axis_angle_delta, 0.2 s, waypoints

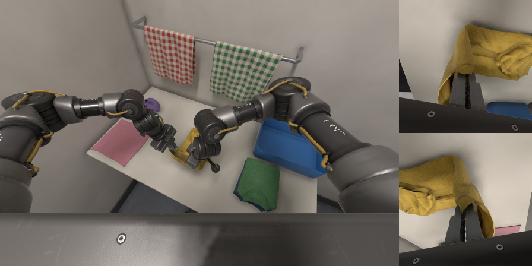R 400 31 150, 25 26 -94, -85 52 -8, 4. L 444 116 150, -4 -35 -93, 88 -45 14, 3. Base. Head 0 56. Camera 121 0 759, 56 0 -83, 0 -100 0

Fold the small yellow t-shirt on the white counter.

right position: 3.3 -1.8 0.7; rotation: -0.45 -0.89 0.00 1.1; gripper: 0.2
left position: 3.2 -1.8 0.7; rotation: -0.39 -0.52 0.76 1.4; gripper: 0.2
base: 0.0 0.0 0.0
